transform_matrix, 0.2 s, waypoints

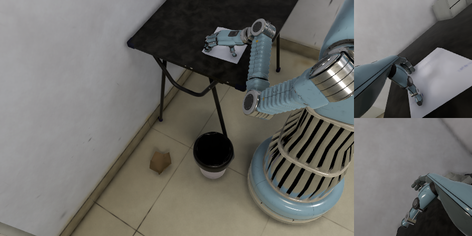R 519 -319 991, 49 86 -11, 85 -45 28, 108, tips 16 23 126, 25 155 127, 7 155 127, -11 156 122, -28 156 103. L 512 -97 771, 1 0 -100, -100 -5 -1, 95, tips 16 -33 126, 24 -144 128, 6 -144 127, -11 -145 122, -28 -148 107. Camera 107 760 1728, 35 -41 -84, -84 -53 -9
right matrix: -0.195 0.849 0.491 0.519 0.233 -0.446 0.864 -0.319 0.953 0.283 -0.111 0.991; gripper: 0.108; thumb: 0.016 0.023 0.126; index: 0.025 0.155 0.127; middle: 0.007 0.155 0.127; ring: -0.011 0.156 0.122; little: -0.028 0.156 0.103
left matrix: 0.052 -0.999 0.014 0.512 -0.999 -0.052 0.001 -0.097 0.000 -0.014 -1.000 0.771; gripper: 0.095; thumb: 0.016 -0.033 0.126; index: 0.024 -0.144 0.128; middle: 0.006 -0.144 0.127; ring: -0.011 -0.145 0.122; little: -0.028 -0.148 0.107

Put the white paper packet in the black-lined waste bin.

right matrix: -0.194 0.849 0.492 0.520 0.233 -0.447 0.864 -0.319 0.953 0.282 -0.111 0.990
left matrix: 0.052 -0.999 0.004 0.511 -0.999 -0.052 0.004 -0.097 -0.004 -0.004 -1.000 0.770; thumb: 0.016 -0.034 0.127; index: 0.025 -0.145 0.127; middle: 0.006 -0.145 0.128
